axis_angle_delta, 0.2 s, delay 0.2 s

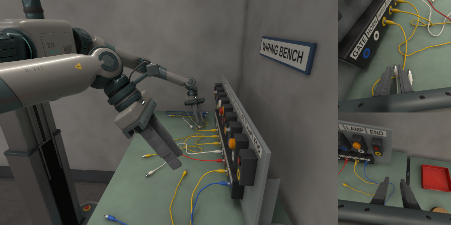R 622 -389 321, 57 1 -82, 1 -100 0, 34. L 695 397 50, 26 -53 -81, -90 -44 0, 20. Base. Camera 667 -794 607, -13 91 -38, 99 12 -3

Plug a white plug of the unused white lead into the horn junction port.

right position: 0.0 0.0 0.0
left position: 0.0 -0.1 -3.1; rotation: -0.09 0.99 -0.06 0.1
base: 0.0 0.0 0.0
